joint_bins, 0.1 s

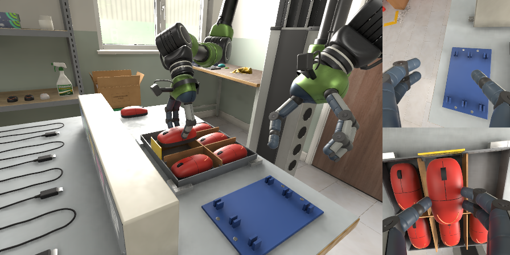R joints -32 23 79 31 -78 121, 540 126 88, 6 -3 -100, 0 -100 3, 43, tips 0 -30 144, 12 29 146, -12 31 146. L joints 39 -5 124 39 -104 53, 470 426 172, 58 30 -76, 10 -95 -30, 79, tips 0 49 146, 12 -48 146, -12 -48 147. Torso joints 647. Camera 792 585 333, -49 -77 -41, -85 52 4

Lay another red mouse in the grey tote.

130 133 118 132 127 128 58 128 128 128 128 128 128 128 128 128 128 128 128 128 128 128 162 128 128 128 128 128 128 128 128 128 128
